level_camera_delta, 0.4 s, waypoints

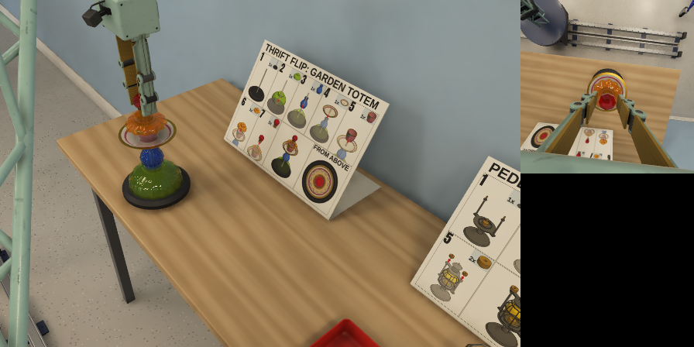R -256 546 911, 0 100 0, -62 0 79, 50. Base. Camera 807, 1 64 77, 100 -1 0

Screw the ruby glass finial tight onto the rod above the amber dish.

R500500500500424500500 B500500500
